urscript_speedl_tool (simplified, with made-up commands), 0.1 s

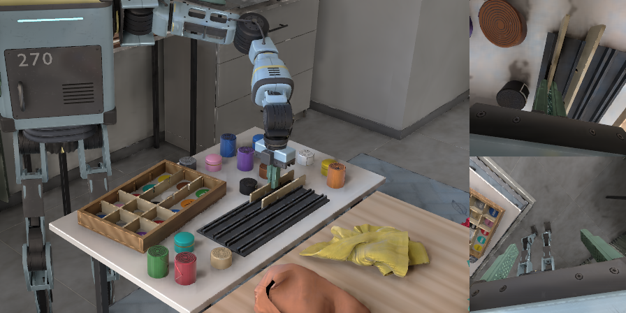R -603 654 1548, 0 100 0, -97 0 -25, 110. L 144 991 1753, 0 100 0, 75 0 -66, 4. Base. Camera 1025, 2 46 89, 100 -3 0

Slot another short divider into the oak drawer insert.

right: speedl(in_tool([0.000, 0.000, 0.000, 0.00, 0.00, 0.00]), a=5)
right: rq_move(0)
left: speedl(in_tool([-0.003, -0.001, -0.107, 0.00, 0.00, 0.00]), a=5)
left: rq_move(255)
set_base([0.000, 0.000, 0.00])
